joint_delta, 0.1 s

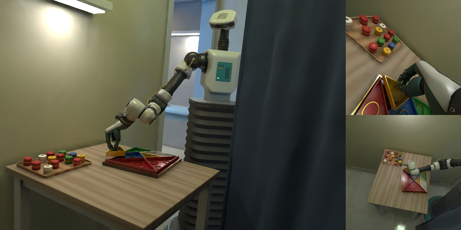R joints 11 34 78 1 -102 107, 351 -567 864, 2 4 -100, -46 -88 -5, 0, tips 15 39 124, 25 51 125, 6 54 125, -10 43 56, -22 42 51. Torso joints 426. Base. Camera 1536 -411 1206, -99 9 -14, 8 99 9

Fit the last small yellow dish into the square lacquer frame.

R522495471503491518500t502514495i498494498m500494497r500500500l500500500 B500500500
